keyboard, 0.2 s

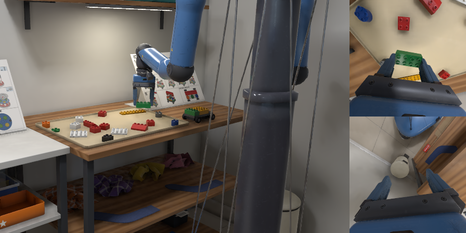R 457 372 1887, 0 100 0, -100 0 -1, 94. L -123 402 1806, -1 100 -1, -99 -1 -16, 62. Base. Camera 487, 1 25 97, 100 -4 0

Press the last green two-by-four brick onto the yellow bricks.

L> d54 r2 w21 e10 x10
